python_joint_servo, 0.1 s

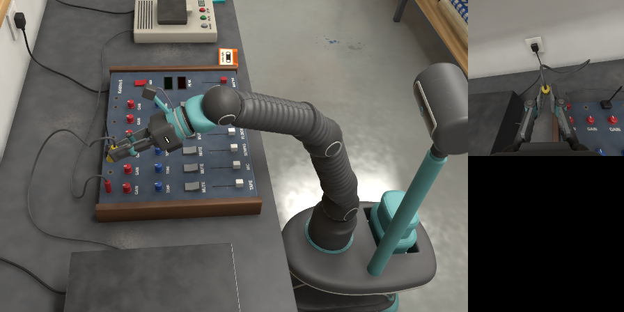R joints -24 19 41 -18 55 28, 716 223 271, 91 13 -39, 6 -98 -18, 13. Torso joints 137. Camera 601 923 1008, -12 -67 -73, -99 11 7
arm.servo_j([-0.412, 0.329, 0.713, -0.308, 0.966, 0.481])
arm.gripper.move(0.013)
torso.move(0.137)

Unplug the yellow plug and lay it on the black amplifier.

arm.servo_j([-0.521, 0.336, 0.711, -0.411, 0.998, 0.647])
arm.gripper.move(0.001)
